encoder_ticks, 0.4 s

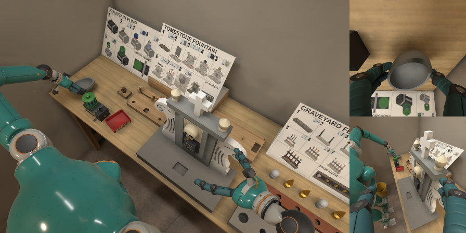R joints 115 129 -82 118 164 -69 30, 331 -296 429, 28 84 -47, 95 -32 0, 126, tips 0 -75 145, 12 74 147, -12 74 147. L joints 106 110 -131 93 -61 26 69, 421 609 65, 46 -1 -89, 6 100 1, 77, tips 0 51 145, 12 -39 147, -12 -47 146. Torso joints 459. Base. Camera 61 -337 1063, 44 33 -83, 60 -80 0
3356,3514,1111,3386,3911,1267,2393,126,0,-75,145,12,74,147,-12,74,147,3257,3305,558,3105,1359,2342,2839,77,0,51,145,12,-39,147,-12,-47,146,459,0,0,2048

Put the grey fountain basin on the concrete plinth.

3357,3515,1113,3385,3911,1266,2394,126,0,-75,145,12,73,146,-12,74,147,3224,3384,752,3146,1304,2504,2846,63,0,41,145,12,-32,145,-12,-38,146,459,0,0,2048
